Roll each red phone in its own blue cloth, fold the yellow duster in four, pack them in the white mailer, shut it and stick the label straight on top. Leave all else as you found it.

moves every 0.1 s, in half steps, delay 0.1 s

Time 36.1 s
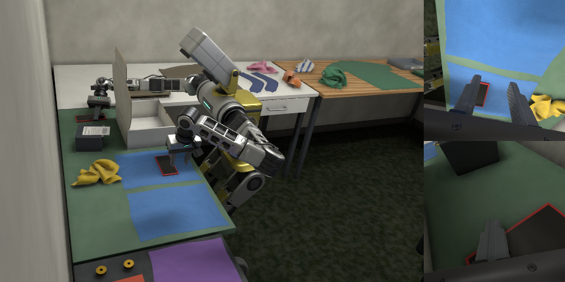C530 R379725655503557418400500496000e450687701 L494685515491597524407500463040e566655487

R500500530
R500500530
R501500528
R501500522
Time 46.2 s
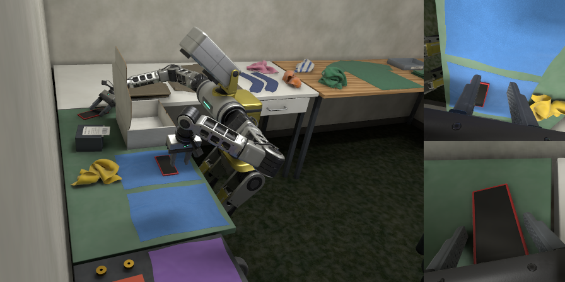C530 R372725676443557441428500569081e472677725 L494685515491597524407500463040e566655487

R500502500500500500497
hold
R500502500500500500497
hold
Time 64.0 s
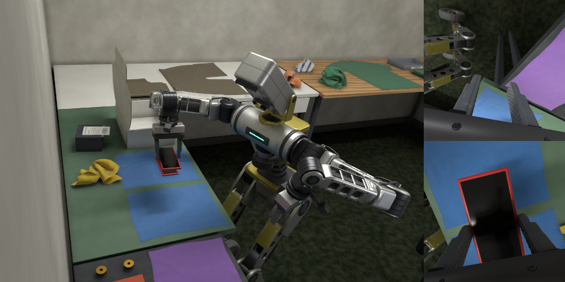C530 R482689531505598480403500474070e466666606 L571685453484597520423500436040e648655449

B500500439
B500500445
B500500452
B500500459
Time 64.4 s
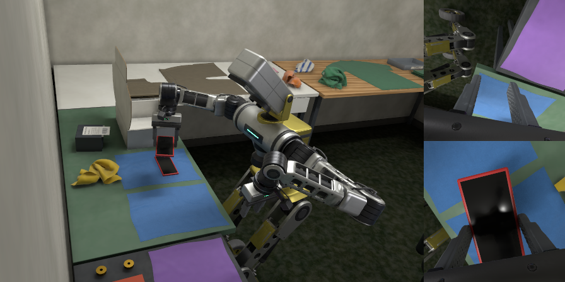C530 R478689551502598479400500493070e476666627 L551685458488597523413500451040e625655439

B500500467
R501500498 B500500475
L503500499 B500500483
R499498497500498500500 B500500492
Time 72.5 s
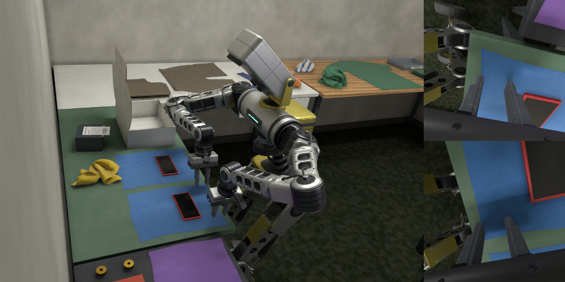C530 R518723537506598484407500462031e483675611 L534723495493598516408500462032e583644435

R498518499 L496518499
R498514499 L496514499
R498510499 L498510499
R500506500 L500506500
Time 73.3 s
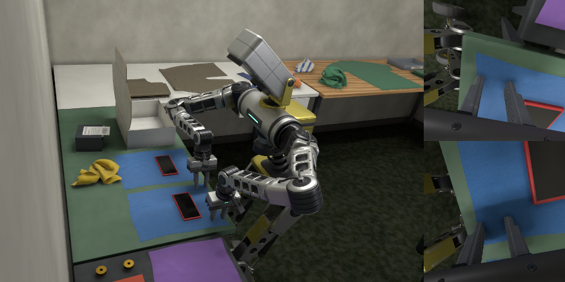C530 R517727537506598484407500462031e483677611 L533727494493598516408500462029e581646435

hold
hold
R500502500500500500494 L501502498500500500494
hold
hold
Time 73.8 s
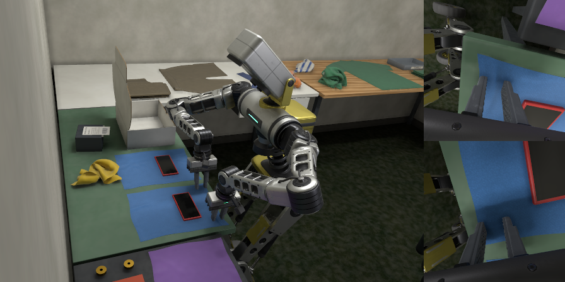C530 R517727537507598484407500462025e483677611 L533727494493598516407500462023e581646435

hold
R498502499500500500494 L498502499500500500496
L496502499
R496502499500500500494 L494502498500500500494
R494502498
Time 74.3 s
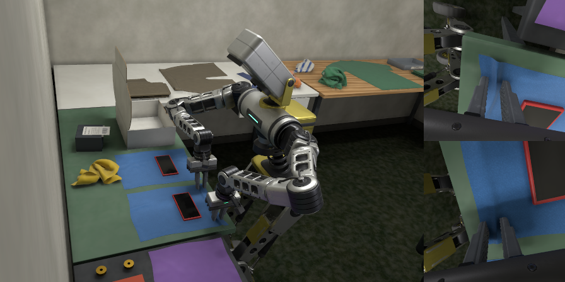C530 R517727537507598484407500462019e483677611 L533727494493598516407500462019e581646435

R494502498500500500497 L494502498500500500496
R494502498 L495502496
R494502498500500500497 L495502496500500500497
R494502498 L495502496
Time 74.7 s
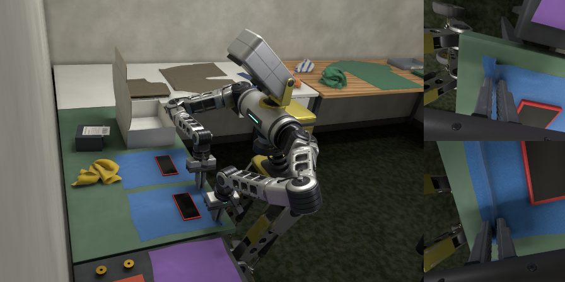C530 R516727537507598484407500462010e483677611 L532727494494598517407500462008e581646435

R494502498500500500497 L494502498498500499497
R494502498 L494502498
R494502498
R494502498 L497502497499500502504
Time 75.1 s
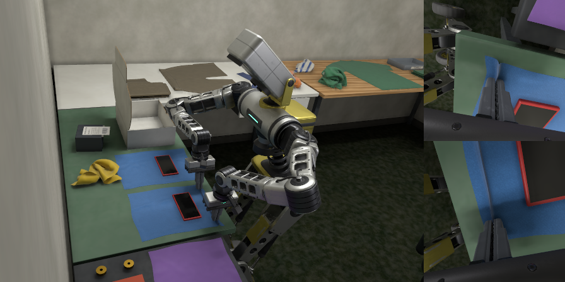C530 R515727536507598484407500462002e483677611 L531727493494599516407500462002e580646435

L496502499
R498502499500500500504
L498502499
hold
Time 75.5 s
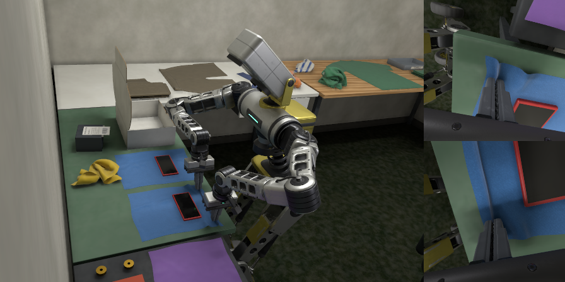C530 R515727536507598484407500462002e483677611 L531727493493599516407500462002e580646435

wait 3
R498498499 L499498497
R496492499 L499490497
R494480498 L496480499
R492472497 L494474498
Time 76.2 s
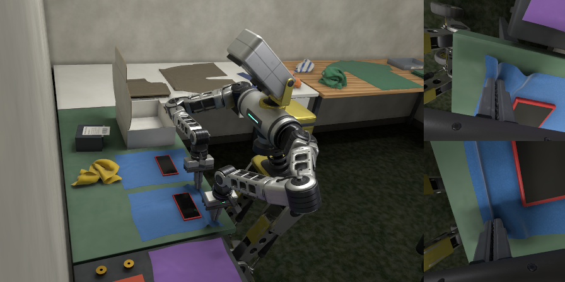C530 R514726536507598484407500462002e483676611 L530725493493599516407500462002e580645435

R487470495 L491472497
R484472492 L485472495
R480474491 L479472493
R478476490 L478476490
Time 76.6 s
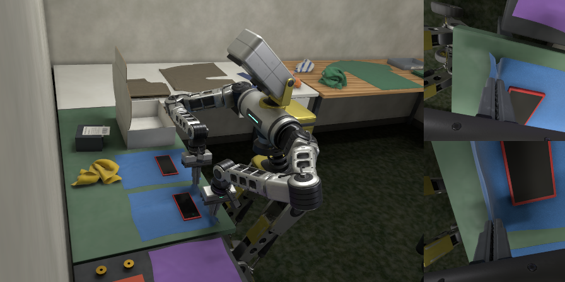C530 R511719535507598484407500462002e482673611 L528719492493599516407500462002e581643435

R474480489 L474482489e490486503
R471486487 L471486487e485484505
R470492489 L471490487e483492507
R470496489 L471496487
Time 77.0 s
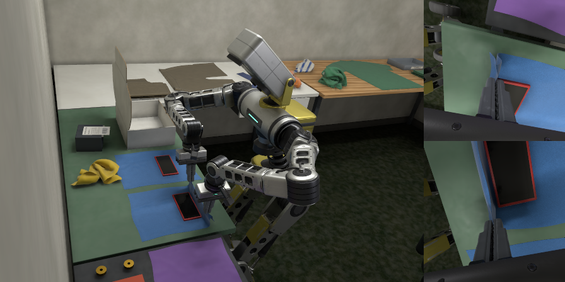C530 R505715532507598484407500462002e481670610 L522715489493599516407500462002e579640436

R469502487 L471504487
R471510487 L469510487
R472516488 L471516487
R476522491 L476520491
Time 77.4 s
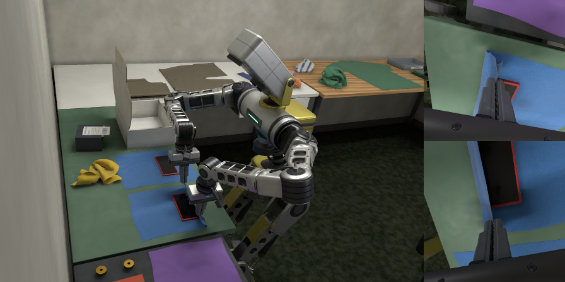C530 R499716530507598484407500462002e481670609 L515716487493599516407500462002e575640437

R479524493 L479524493
R483524494 L484524492
R487520493 L489520494
R492514497 L493512495
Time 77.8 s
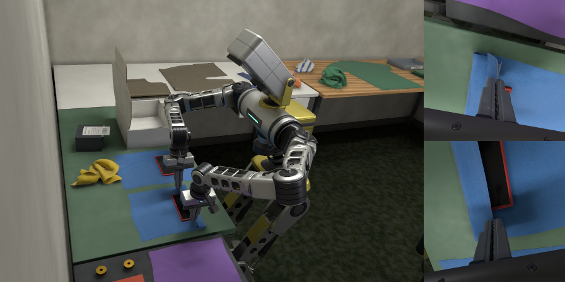C530 R494721528507598484407500462002e481671608 L511721485493599516407500462002e571643438

R496506499 L496506499
hold
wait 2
R498502499 L498502499
R496506499 L496506499
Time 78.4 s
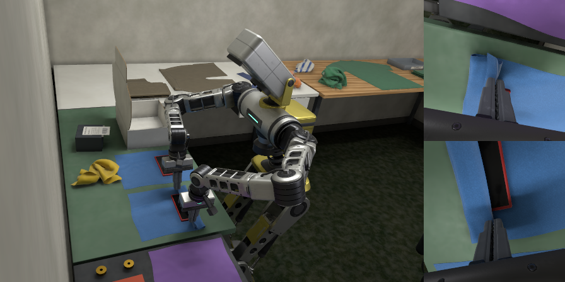C530 R494723528507598484407500462002e482672608 L510723485493599516407500462002e570643438

R496512499 L494512498
R494512498500500500510 L494512498500500500510
R494510498500500500507 L496510499500500500507
R496506499500500500504 L497506497500500500504
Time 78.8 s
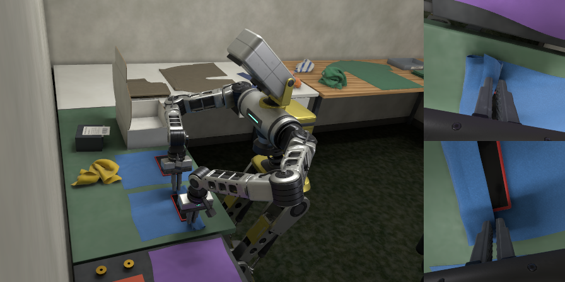C530 R493725527507598484407500462012e482673608 L509725484493599516407500462012e569644439

R498502499
R496502499500500500508 L496502499500500500507
R496502499 L496502499
R494502498 L494502498502500501503
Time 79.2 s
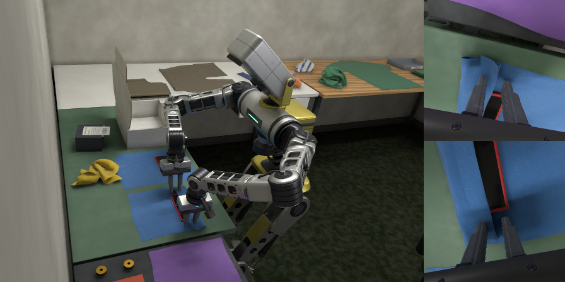C530 R492725527507598484407500462023e482673608 L509725484493599516407500462023e569645439

R487502495 L487500495
R482500491500500500503 L481500493500500500500
R478500490 L477500492
R476500491 L476500489
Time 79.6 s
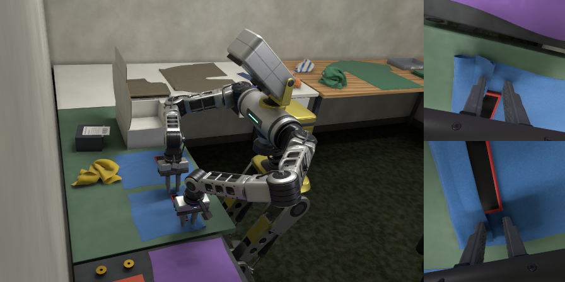C530 R490726526507598484407500462026e482673607 L507726483493598516407500462026e567645439

R474498489 L474500489
R474498489499500502503 L476500491500500500503e482496508
R476500489 L476500491
R476500491 L474498489500500500504
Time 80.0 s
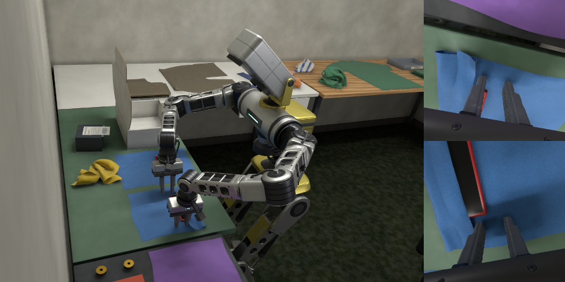C530 R484726524507598484407500462029e482672605 L501726481494598516407500462026e564645441

R474494489 L474494489
R474486489 L474486489
R474472489 L472472488
R472462490 L472462488
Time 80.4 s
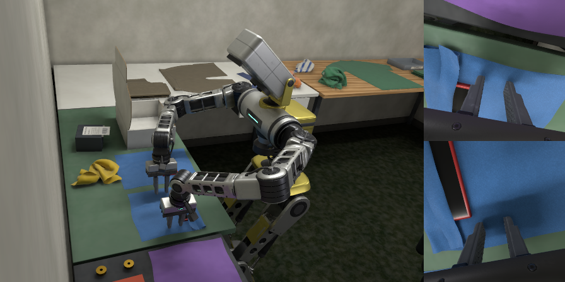C530 R479724521507598484407500462029e482671602 L495724479494598516407500462030e561645442

R476466491 L478466490
R484476492 L485476495
R493488495 L491486497
R498496499
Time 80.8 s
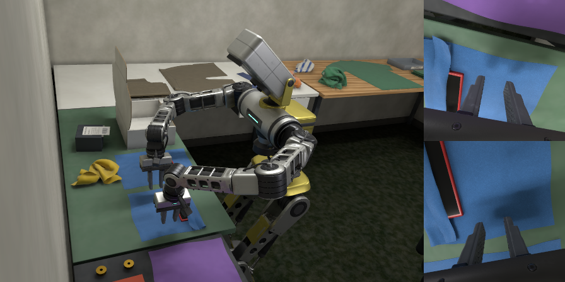C530 R473717519507598484407500462029e481667600 L490717477494598516407500462030e559643444

hold
hold
R485504495 L487506495
R469510487 L471512487
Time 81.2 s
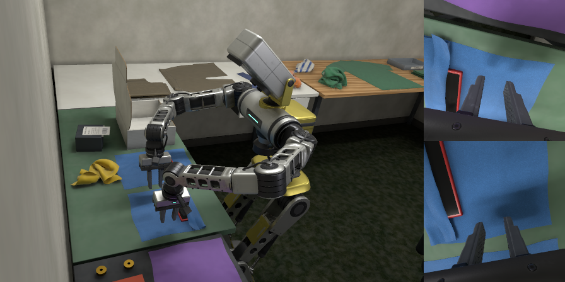C530 R473717519506598484407500462029e481667599 L490717476494598516407500462030e559643444

R452518481 L450516480
R441522475 L439520474
R439522474 L438522476
R445522476 L446524479
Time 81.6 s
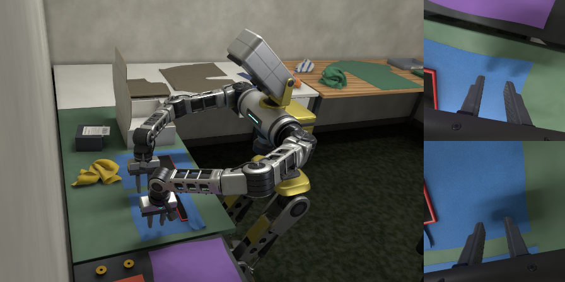C530 R462721515507598484407500462029e482667593 L478721472494598517407501462030e551647448

R463522485 L465524485
R481522493 L482522491
R492518497 L492516497
R499512497 L496512499
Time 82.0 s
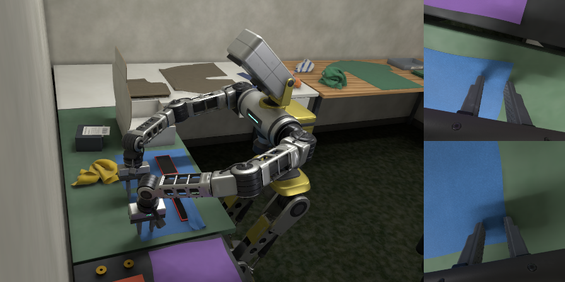C530 R455726512507598484407500462029e485667585 L472725469494598517407501462030e545652454

R500508500 L498508499
R500504500 L500504500
hold
hold
R500504500501500498494 L500502500500500500494
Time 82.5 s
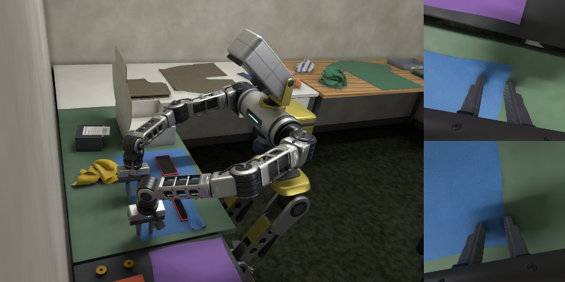C530 R455727512506598483407500462029e485668584 L472727469493598516407500462030e544653454

hold
hold
hold
R500504500500500500494 L500502500500500500494
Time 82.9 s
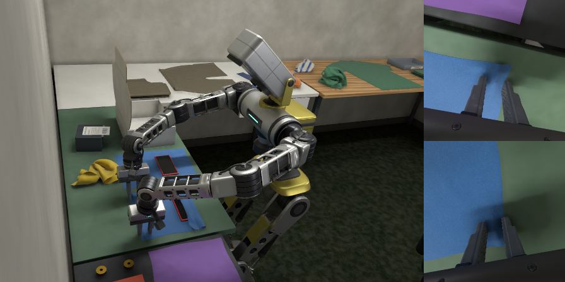C530 R455727512507598484407500462023e486668584 L472727469493598516407500462024e544653454

R502504501
R501504503500500500495 L502502501500500500494
R501504503
R504504501502500501497 L503502499500500500497
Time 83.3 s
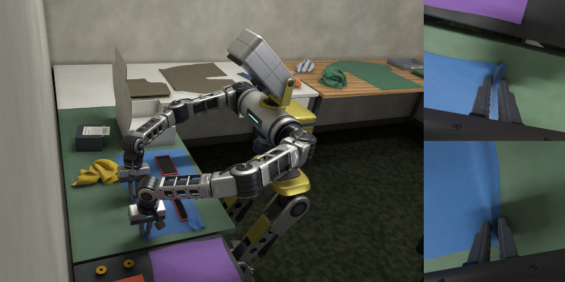C530 R455727512507598483407500462012e485668584 L472727469493598516407500462012e544652454

hold
R502502501501500498497 L502502501500500500497
R501502503 L502502501
R501504503500500500497 L502502501500500500497
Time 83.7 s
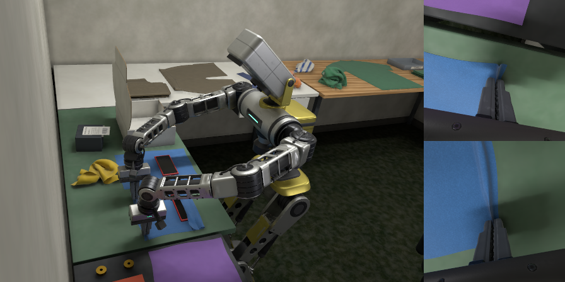C530 R456727512507598484407500462002e485668584 L472727469493598516407500462002e545652454

R504504501 L502502501
L502502501
R502504501500500500504 L502502501501500498504
L502502501
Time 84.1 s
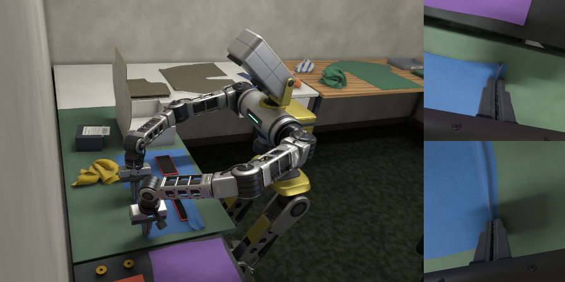C530 R456727512506598484407500462002e485668585 L473727469493598516407500462002e545652453

R501504503 L502502501500500500500
hold
L500502500
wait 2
R502494501 L502492501
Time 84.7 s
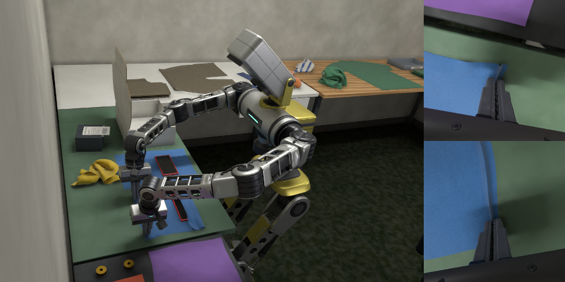C530 R456727512506598484407499462002e485668586 L473727470493598516407500462002e545652453

R504482501 L504482501
R507462505e495494502 L508464503e509472493
R511448506e489476513 L511448504
R516444508e486470521 L517440506
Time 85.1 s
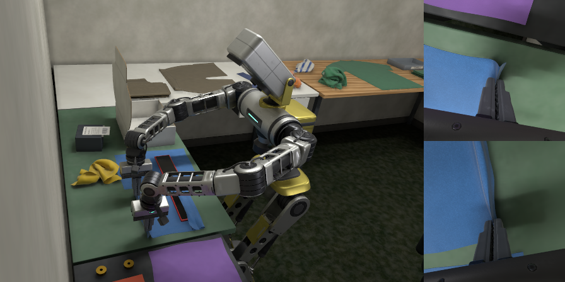C530 R457721513507598484407500462002e484667587 L474721470493598516407500462002e547649452

R522442510 L522442510
R528442512 L526442511
R533446514 L533446514
R539450516501500498500 L539452516
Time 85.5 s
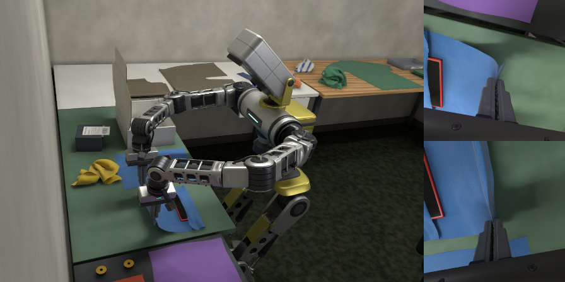C530 R463709515506598484407499462002e482661592 L479708472493598516407499462002e552642448

R543456517 L543456517
R546462519 L546462519
R552468521 L552468521e538478484
R555474524 L556474522e540480484
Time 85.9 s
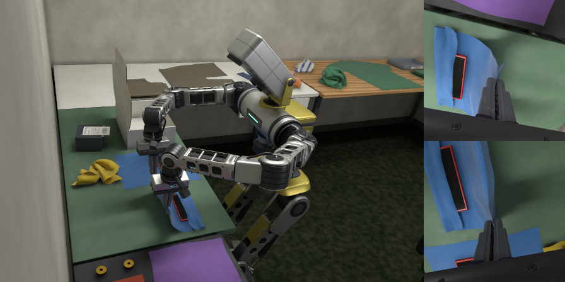C530 R472699519506598484407500462002e480658597 L489699476493598516407499462002e559637444

R557482525 L557480525e539482486
R558490523 L557490525
R558496523 L558496523
R560502523 L560504523
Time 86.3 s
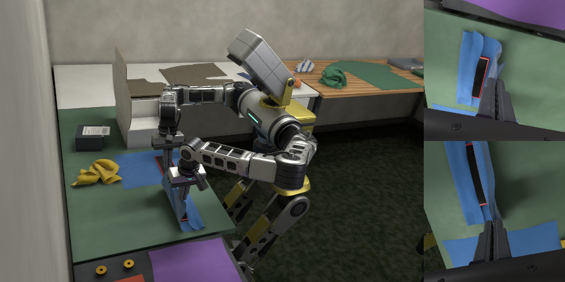C530 R485696524506598484407500462002e479658603 L502696481493598516407499462002e568633441

R559510525 L559510525
R557520525 L557518525
R554526521 L554526521
R550532520 L550534520
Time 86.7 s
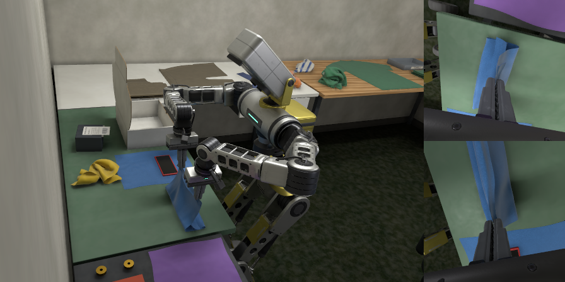C530 R498699529506598484407500462002e479660607 L514698486493598516407499462002e577634438

R546538519 L546540519
R543546517 L543544517
R537550515 L537548515e510512497
R531554513 L531554513
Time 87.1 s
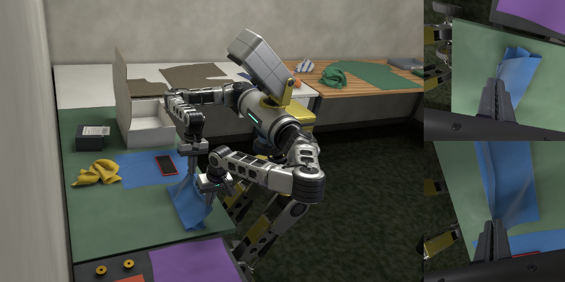C530 R508708533507598484407500462002e480665609 L524708490493598516407500462002e581638436

R524558511 L524558511
R517558506 L517560506
R509554503 L509554503
R506542502 L506540502
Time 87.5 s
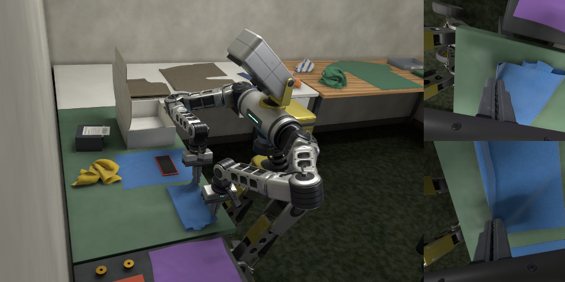C530 R513720535507598484407500462002e481672610 L529720492494598516407500462002e581642435

R501526503 L502526501
R500512500 L500512500
R498504499 L500504500
hold
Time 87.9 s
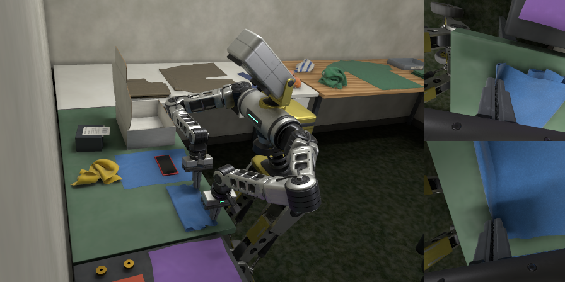C530 R513725535507598484407500462002e482675611 L530725493493598516407500462002e580645435

hold
R500500500500500500510 L500500500500500500510
R500500500500500500504 L500500500500500500504
R502500501500500500507
hold
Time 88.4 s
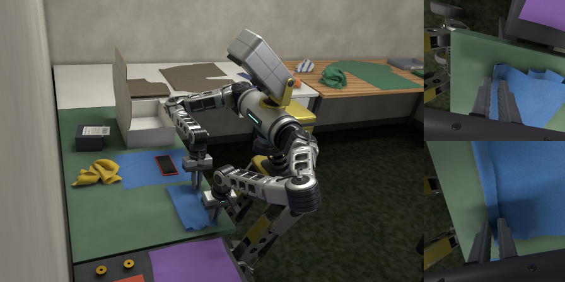C530 R513725535507598484407500462002e482675611 L530725493493598516407500462009e580645435

R502500501500500500508 L502500501500500500513
R502500501
R504498501500500500505 L504498501500500500507
R504494501 L504494501
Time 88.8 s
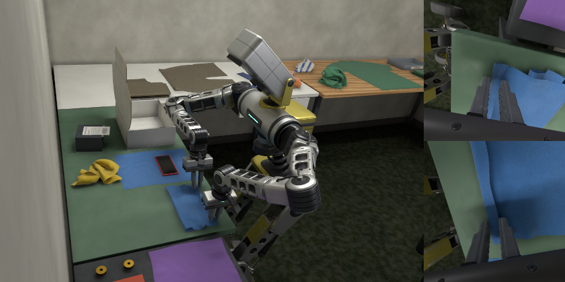C530 R513725535507598484407500462015e482675611 L530725493493598516407500462015e580645435

R504488501 L502488501
R503476503 L503476503
R500464506500500500510 L501466504500500500512
R486462521 L489464507498500499500
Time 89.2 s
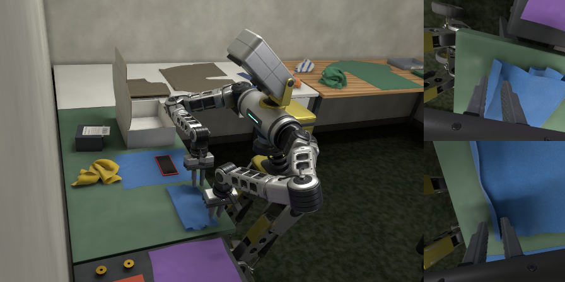C530 R514722536507598484407500462020e482674611 L531722493493598516407500462021e581644435

R471466534500500500515 L477470511496500499516e466476511
R453474549 L462482518495500496500
R442480562500500500514 L450492520493500495518
R435484568 L446496521492500497500
